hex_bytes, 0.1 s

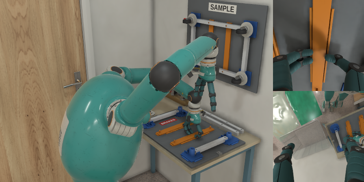R 260 500 1117, 0 100 0, -20 0 98, 126, tips 0 -75 146, 12 74 147, -12 74 147. L 286 873 1473, 0 100 1, 54 1 -84, 27, tips 0 24 130, 12 -21 131, -12 -21 131. Base. Camera 1691, -1 38 93, 100 3 0

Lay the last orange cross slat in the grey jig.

8008008008008008000008008008008008008008008008007FC8017F6800800800CB280086182A8007B081C8007B081C800800800
